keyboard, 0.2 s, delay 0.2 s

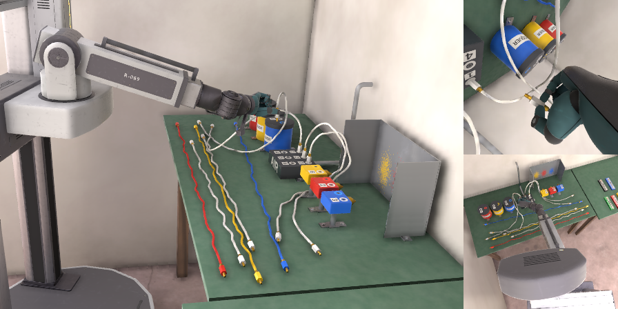R 191 530 1698, 98 11 17, -18 19 96, 0, tips 17 37 105, 19 57 103, 7 32 70, -8 29 64, -17 31 56. Base. Camera 1518, 2 38 93, 100 -5 0

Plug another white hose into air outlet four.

> d15 f30 s6 i3 e3 j3
